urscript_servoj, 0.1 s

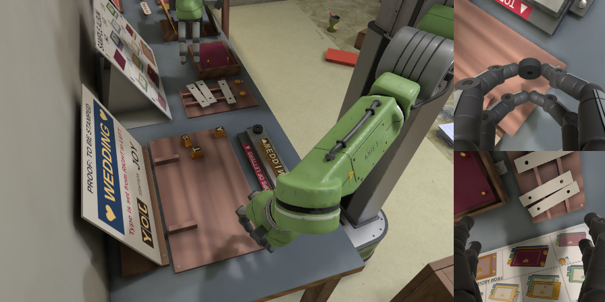R joints 9 -28 86 51 125 142 51, 460 -255 150, -1 0 -100, 42 91 0, 126, tips 18 -74 147, 18 74 147, -18 74 147, -18 -74 147. L joints 24 7 62 16 64 -120 -53, 524 294 58, -3 -43 -90, -35 85 -40, 21, tips 18 19 146, 18 -19 146, -18 -6 142, -18 6 142. Torso joints 780. Base. Camera 727 585 633, -28 -63 -72, -92 40 1
servoj([0.1521, -0.4848, 1.5034, 0.8925, 2.1773, 2.4708, 0.8908]) # right
rq_move(0) # right
set_thumb([0.018, -0.074, 0.147]) # right
set_index([0.018, 0.074, 0.147]) # right
set_middle([-0.018, 0.074, 0.147]) # right
set_ring([-0.018, -0.074, 0.147]) # right
servoj([0.4266, 0.1282, 1.0774, 0.2843, 1.1092, -2.0953, -0.9226]) # left
rq_move(212) # left
set_thumb([0.018, 0.019, 0.146]) # left
set_index([0.018, -0.019, 0.146]) # left
set_middle([-0.018, -0.006, 0.142]) # left
set_ring([-0.018, 0.006, 0.142]) # left
set_torso([0.780])
set_base([0.000, 0.000, 0.0000])

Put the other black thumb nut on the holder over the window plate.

servoj([0.1520, -0.4835, 1.4959, 0.8959, 2.1816, 2.4652, 0.8951]) # right
servoj([0.4402, 0.0935, 1.0982, 0.2922, 1.1106, -2.1218, -0.5179]) # left
rq_move(242) # left
set_thumb([0.019, 0.009, 0.143]) # left
set_index([0.018, -0.006, 0.142]) # left
set_middle([-0.018, -0.005, 0.142]) # left
set_ring([-0.018, 0.005, 0.142]) # left
set_torso([0.782])
set_base([0.000, 0.000, -0.0007])
